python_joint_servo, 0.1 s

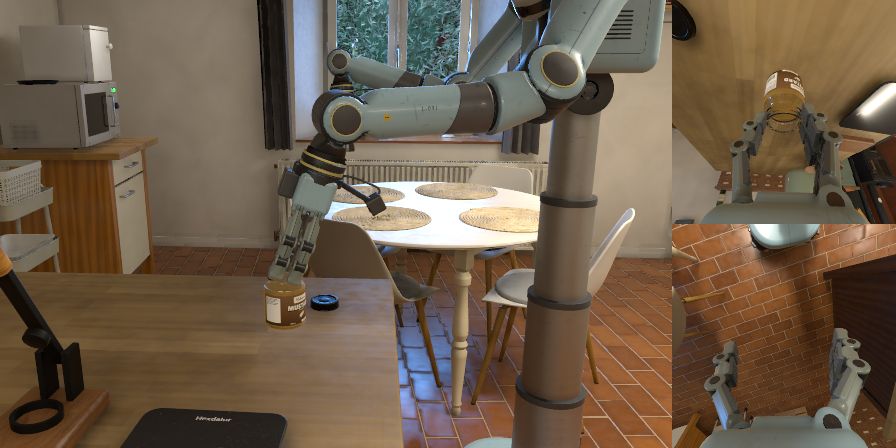R joints 32 1 76 10 -112 12, 520 -217 184, -8 14 -99, 16 98 13, 104. L joints 27 35 55 33 -68 -8, 547 573 126, 34 8 -94, -21 98 0, 43. Torso joints 733. Camera 397 1395 412, 9 -96 -25, -100 -9 0
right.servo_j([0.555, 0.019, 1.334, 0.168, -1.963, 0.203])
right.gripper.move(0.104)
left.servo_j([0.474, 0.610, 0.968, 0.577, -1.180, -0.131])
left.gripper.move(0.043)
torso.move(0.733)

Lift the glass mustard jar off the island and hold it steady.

right.servo_j([0.594, 0.034, 1.261, 0.289, -1.967, 0.337])
left.servo_j([0.448, 0.593, 1.087, 0.584, -1.257, -0.148])
left.gripper.move(0.032)
